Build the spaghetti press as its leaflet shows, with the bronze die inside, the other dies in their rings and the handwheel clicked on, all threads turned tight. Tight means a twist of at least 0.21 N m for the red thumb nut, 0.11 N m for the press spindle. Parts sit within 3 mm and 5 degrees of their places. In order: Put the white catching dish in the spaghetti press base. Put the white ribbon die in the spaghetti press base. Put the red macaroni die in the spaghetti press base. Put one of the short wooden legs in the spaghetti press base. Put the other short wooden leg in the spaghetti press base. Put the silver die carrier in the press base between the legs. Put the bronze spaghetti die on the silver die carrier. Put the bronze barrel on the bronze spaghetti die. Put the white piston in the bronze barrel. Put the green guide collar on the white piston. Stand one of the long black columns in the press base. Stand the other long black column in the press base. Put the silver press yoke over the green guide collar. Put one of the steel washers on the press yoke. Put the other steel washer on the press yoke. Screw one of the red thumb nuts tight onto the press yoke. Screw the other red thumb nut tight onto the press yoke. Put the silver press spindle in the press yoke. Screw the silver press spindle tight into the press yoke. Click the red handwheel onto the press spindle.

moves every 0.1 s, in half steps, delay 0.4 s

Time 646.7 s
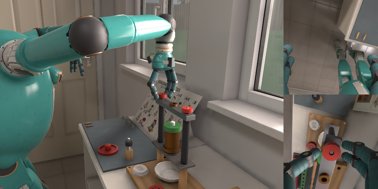C516 R519556444500600499580501560036t500473645i512526647m488526647e467506392 L405561586500600501556501417126t500575645i512426647m488426647e340511620

Rt500504500i500499500m500495500
Rt500501500i500501500m500495500
Rt500506498i500495499m500496499
Rt500517493i500485495m500488495
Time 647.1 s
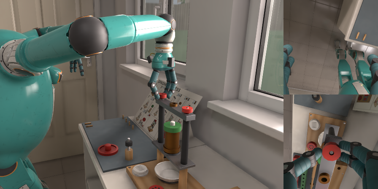C516 R519556444500600499580500560026t500478646i512521647m488520647e467506392 L405561586500600501556501417126t500575645i512426647m488426647e340511620

Rt500522490i500481493m500484493
R499500499500508500500t500521491
R500500500500546500500i500483494
R499500501500588500500
R499500501500608500500
R500500503500612500500t500522491i500482494m500484494
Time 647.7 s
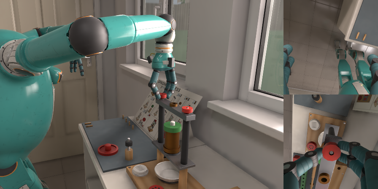C516 R519556444500600499581500558021t500481645i512520646m488517646e467506392 L405561586500600501556501417126t500575645i512426647m488426647e340511620

R500500503499612499500e503494503
R501500501499612499500t500525489i500480492m500482493
R503500503499612499500t500527487i500478491m500480492
R504500502500612500500t500528486i500477491m500479491
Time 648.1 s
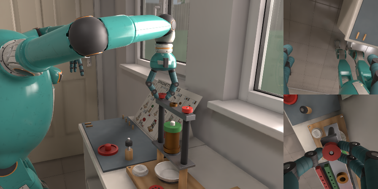C516 R518556444499600500600501490021t500481645i512520646m488517646e467506392 L405561586500600501556501417126t500575645i512426647m488426647e340511620

R504500502499614499500
R504500502499612499500
R506500500500612497500
R506500500500612497500
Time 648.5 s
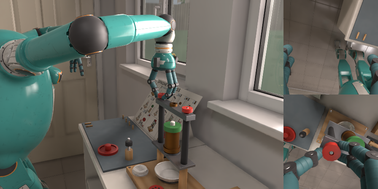C516 R518556445499600499552500414020t500481645i512519646m488516646e468506393 L405561586500600501556501417126t500575645i512426647m488426647e340511620

R507500499499612499500
R507500499499612499500e503494503
R507498496499612499500
R507498496499612499500
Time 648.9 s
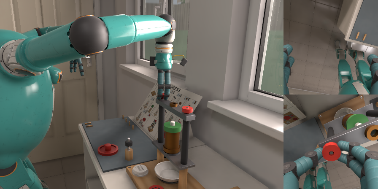C516 R518556445500600500482499402020t500481645i512520646m488516646e468506393 L405561586500600501556500417126t500575645i512426647m488426647e340511620

R506500495499612499500
R506500495499612499500
R505500493499612499500i500476490
R503500494499614499500
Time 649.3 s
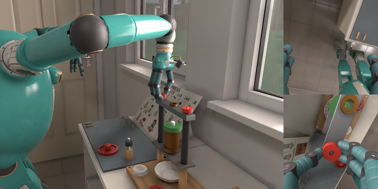C516 R519556445499600499416499446020t500481645i512520647m488517646e468505393 L405561586500600501556500417126t500575645i512426647m488426647e340511620

R502500493499614499500
R502500493499612499500
R500500494499612499500
R499500493499612499500
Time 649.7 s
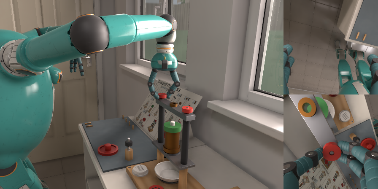C516 R519556445499600500403499526020t500481645i512520647m488517646e468505393 L405561586500600501556500417126t500575645i512426647m488426647e340511620

R497500494499612499500e496490498 Le499500501
R499500496499614499500
R497500497499614499500
R497500497497606500500
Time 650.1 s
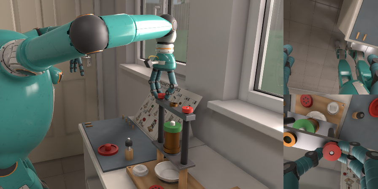C516 R519556444500600500453500588020t500481645i512520647m488517646e467505392 L405561586500600501556501417126t500575645i512426647m488426647e340511620

R497500497499566501500
R499500499500524500500
hold
hold
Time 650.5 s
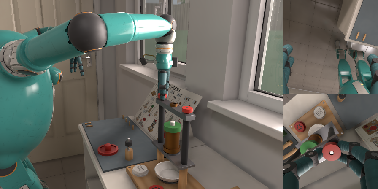C516 R519556444500600499533501594020t500481645i512520647m488517646e467504392 L405561586500600501556501417126t500575645i512426647m488426647e340511620

R499498499499498501500t500521491i500481493m500484493
R499498499499494501500t500507497i500493498m500494498
R499498499500484500500t500499500i500501500m500501500
R500498497500470500500t500498500i500502500m500502500
R500500497500440500500t500497500i500503500m500503500
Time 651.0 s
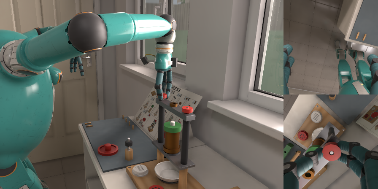C516 R519556444500600500542501591020t500481645i512520647m488517646e467504392 L405561586500600501556501417126t500575645i512426647m488426647e340511620

R500500500500408500500t500496500i500503500m500503500
R500500500501392501500t500495500i500503499m500507500
R500500500500390503500m500508500
R500500503499390501500t500497501i500501500m500507500
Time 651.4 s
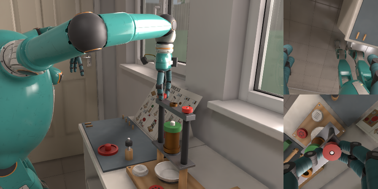C516 R519556444500600500519501598026t500479645i512524647m488520647e467504392 L405561586500600501556501417126t500575645i512426647m488426647e340511620

R503500503500390500500m500503500
R501500501501392501500t500499500m500499500e501496501
R501500501501390501500
R500500503501390501500
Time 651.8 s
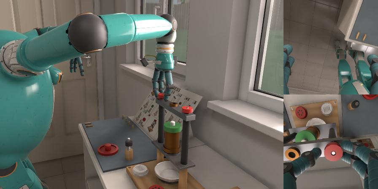C516 R519556444499600499451500587036t500474645i512527646m488527647e467505393 L405561586500600501556501417126t500575645i512426647m488426647e340511620

R500504503501392501500
R501500501500390500500
R500498500500390500500
R499500501501390501500
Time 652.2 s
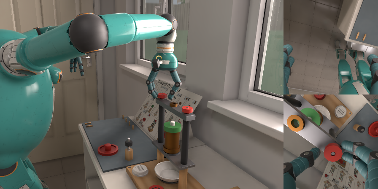C516 R519556444499600499403500525037t500473645i512527647m488527647e468505393 L405561586500600501556501417126t500575645i512426647m488426647e340511620

R499500501501390501500
R499500501501390501500e500494500
R499500501500390500500
R499498501500390500500
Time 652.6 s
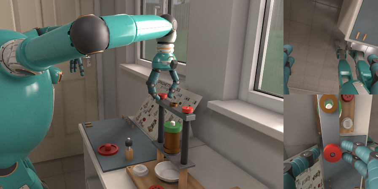C516 R519556444499600499415499447037t500473645i512527647m488527647e468506393 L405561586500600501556501417126t500575645i512426647m488426647e340511620

R497500500501390501500
R497500500501392501500
R499500499501390501500
R499500499501390501500
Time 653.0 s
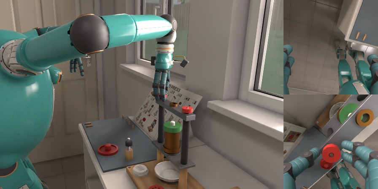C516 R519556445500600499480499402037t500473645i512527647m488527647e468505393 L405561586500600501556501417126t500575645i512426647m488426647e340511620

R499500499501392501500
R499500499500390500500
R500500497500390500500
R500500497501390501500e500494500
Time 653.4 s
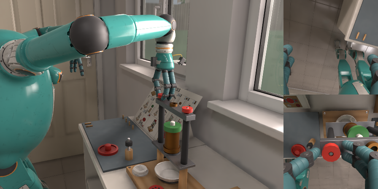C516 R519556445499600499557500418037t500473645i512527647m488527647e468506393 L405561586500600501556501417126t500575645i512426647m488426647e340511620

R500500497501390501500
R500500500501390501500
R500502500500400500500
R501500499500436500500
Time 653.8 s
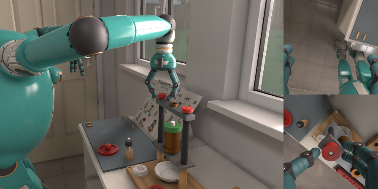C516 R518556444500600499599500484037t500473645i512527647m488527647e467506392 L405561586500600501556501417126t500575645i512426647m488426647e340511620

R501498499500476500500
R500500500
hold
Rt500504500i500495500m500496500
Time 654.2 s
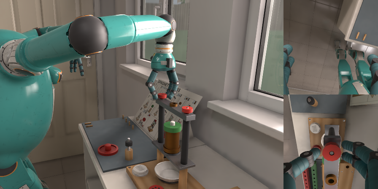C516 R518556444500600499583500556037t500473645i512527647m488527647e467506392 L405561586500600501556501417126t500575645i512426647m488426647e340511620

Rm500495500
Rt500504500i500495500m500495500
Rt500504500i500495500m500495500
Rt500504500i500494500m500495500
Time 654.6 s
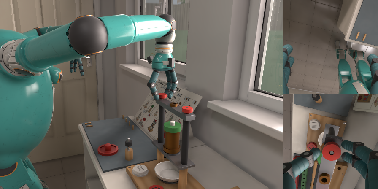C516 R519556444500600499580501560033t500475645i512525647m488525647e467506392 L405561586500600501556501417126t500575645i512426647m488426647e340511620

Rt500504500i500499500m500495500
Rt500499500m500495500
Rt500505499i500494498m500496499
Rt500515494i500485495m500489496
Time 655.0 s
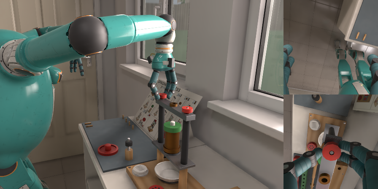C516 R519556444500600499580501560025t500478645i512521647m488520647e467506392 L405561586500600501556501417126t500575645i512426647m488426647e340511620

Rt500522491i500481493m500484493
R499500499500508500500
R499500501500546500500i500482493
R499500501500586500500
R499498501499606499500
R500498503499612499500
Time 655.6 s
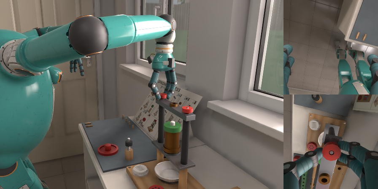C516 R519556444500600499582500558021t500481645i512520647m488517646e467506392 L405561586500600501556501417126t500575645i512426647m488426647e340511620

R501500504499612499500
R503500503500612500500t500523490i500480493m500483494
R503498503501614499500t500525487i500478491m500481492
R504498502500614497500t500528486i500476490m500479491e501494501
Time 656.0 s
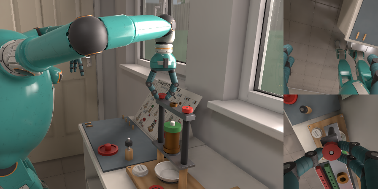C516 R518556444500600499598500480021t500481645i512520647m488517646e467506392 L405561586500600501556501417126t500575645i512426647m488426647e340511620

R506500503499612499500
R507498502499612499500
R507498502499612499500
R507500499500612497500
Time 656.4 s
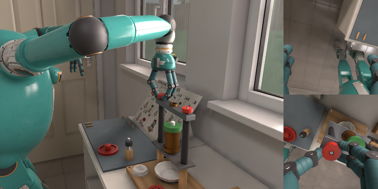C516 R518556445499600499560500420020t500481645i512519646m488516646e467506392 L405561586500600501556501417126t500575645i512426647m488426647e340511620

R509498497500612497500
R509498497499614499500
R507500496499614499500e503494503
R507498496499614499500e500494500
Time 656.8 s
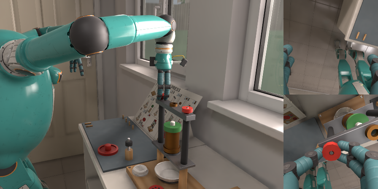C516 R518556445499600500483499402020t500481645i512520646m488516646e468506393 L405561586500600501556500417126t500575645i512426647m488426647e340511620

R507498493499614499500e500496500
R506498492499612499500e497498500
R505498493497612497500e497498500
R503500492499612499500e499498499
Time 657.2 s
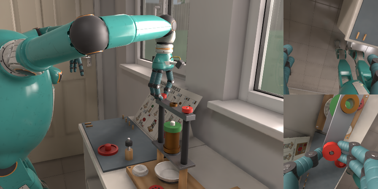C516 R519556445499600500416499446020t500481645i512520647m488517646e468505393 L405561586500600501556500417126t500575645i512426647m488426647e340511620

R503498492499612499500e496496498
R500498492499612499500
R500500492499614499500
R499500493499614499500
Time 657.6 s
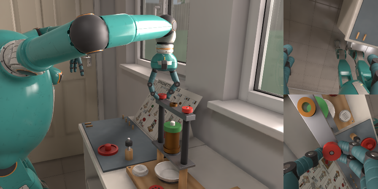C516 R519557445500600500403500526020t500481645i512520647m488517646e468505393 L405561586500600501556500417126t500575645i512426647m488426647e340511620

R497500494497614500500
R497500494499612501500
R496500496500612500500
R496500496499604499500
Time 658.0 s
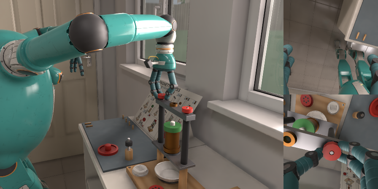C516 R519556444500600500463500593020t500481645i512520647m488517646e467505392 L405561586500600501556501417126t500575645i512426647m488426647e340511620

R497500497499566499500
R497500497497526500500
hold
hold
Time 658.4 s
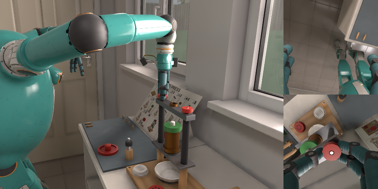C516 R519557444500600500532500595020t500481645i512520647m488517646e467505392 L405561586500600501556501417126t500575645i512426647m488426647e340511620

R499500499500498500500t500521490i500481493m500484493
R499500499500494500500t500507497i500493498m500494498
R497500500499486501500t500499500i500501500m500501500
R497500500499472501500t500498500i500502500m500502500
R499500499500438500500t500497500i500503500m500503500
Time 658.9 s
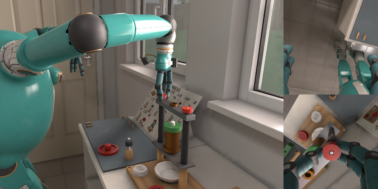C516 R519557444500600500542500591020t500481645i512520646m488517646e467505392 L405561586500600501556501417126t500575645i512426647m488426647e340511620

R499500499501404501500t500496500i500504500m500504500
R500500500500388503500t500495500i500505500m500508500e500496503 Le500498500
R500500500499388501500i500503500m500508500
R501500501500388500500t500497500i500501500m500507500
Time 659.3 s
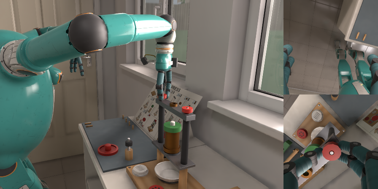C516 R519556444500600499528501596025t500479645i512522647m488519647e467505392 L406561586500600501556501417126t500575645i512426647m488426647e340511620

R503500500501388501500m500503500
R501500501501388501500m500499500
R501500501501388501500
R500500503500388500500
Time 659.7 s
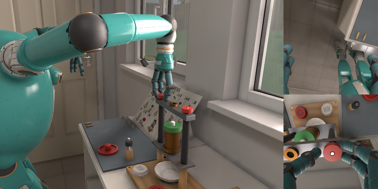C516 R519556444500600499441500581037t500473645i512527647m488528647e467504393 L405561586500600501556501417126t500575645i512426647m488426647e340511620

R500500503500388500500
R500500503501388501500
R500500503501388501500
R499500501501388501500
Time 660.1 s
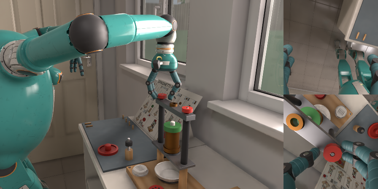C516 R519556444499600499402499522037t500473645i512527647m488527647e468505393 L405561586500600501556501417126t500575645i512426647m488426647e340511620

R499500501500388500500e499494499
R499500501500388500500
R499500501501388501500
R497504500500388503500
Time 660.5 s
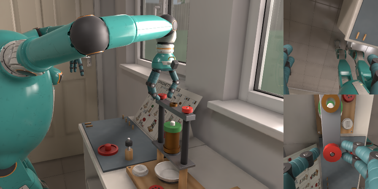C516 R519556445499600499418499443037t500473645i512527647m488527646e468506393 L405561586500600501556501417126t500575645i512426647m488426647e340511620

R499500499501388501500
R499500499501388501500
R499500499501388501500
R499500499501388501500
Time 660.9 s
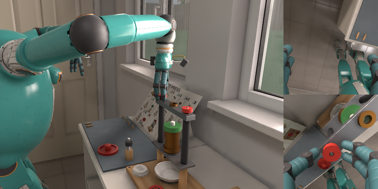C516 R519556445499600499496499400037t500473645i512527647m488527646e468506393 L405561586500600501556501417126t500575645i512426647m488426647e340511620

R499500499501386501500
R499500499500388500500e497494497
R499500499500388500500
R500500497501388501500
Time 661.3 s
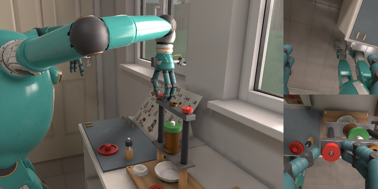C516 R518556445499600499564500423037t500473645i512527647m488527646e468506393 L405561586500600501556501417126t500575645i512426647m488426647e340511620

R501502499501396501500
R501500499501434501500
hold
R500500500500496500500
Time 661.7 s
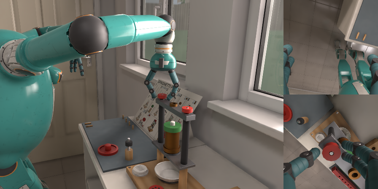C516 R518556444500600499600500505037t500473645i512527647m488527646e467506392 L405561586500600501556501417126t500575645i512426647m488426647e340510620

hold
Rt500503500i500496500m500496500
Rt500504500i500495500m500495500
Ri500495500m500495500
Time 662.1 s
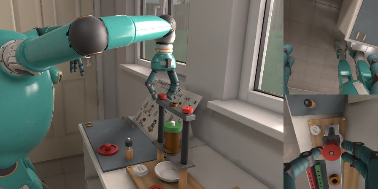C516 R518556444500600499594501534037t500473645i512527647m488527646e467506392 L405561586500600501556501417126t500575645i512426647m488426647e340510620

Rt500504500i500495500m500495500
Rt500504500i500495500m500495500
Rt500504501i500495500m500495500
Rt500504499i500496499m500497499
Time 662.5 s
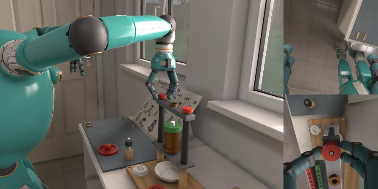C516 R518556444500600499594501534029t500476645i512522647m488522646e467506392 L405561586500600501556501417126t500575645i512426647m488426647e340510620

Rt500515494i500488495m500489496
Rt500525488i500480491m500481492
Rt500527486i500477490m500478490
R500498500500508500500t500528487m500477491
R500498500500546500500t500527487
R500498500500588500500
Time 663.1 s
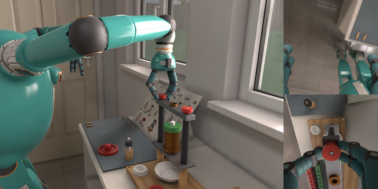C516 R518557444500600499594501534022t500480645i512519646m488519646e467506392 L405561586500600501556501417126t500575645i512426647m488426647e340510620

R499498501499608499500i500478491
R500498503499614499500
R501498501500612500500
R501498501500614500500
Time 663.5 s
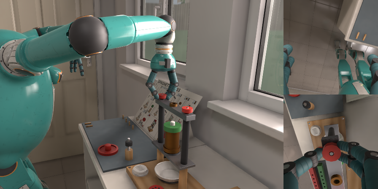C516 R518557444500600499599501512021t500480645i512518646m488518646e467506392 L405561586500600501556501417126t500575645i512426647m488426647e340510620

R501500501499614499500e503494503
R503500500499614499500
R503500500499612499500
R504500499500612500500
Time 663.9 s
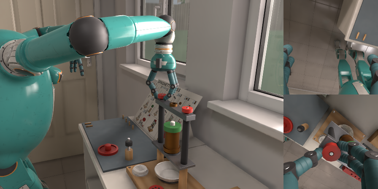C516 R518557445499600499569500428021t500480645i512518646m488518646e468506392 L405561586500600501556501417126t500575645i512426647m488426647e340510620

R504500499501614499500
R504500499499614499500
R504500499499612499500
R506500497499612499500
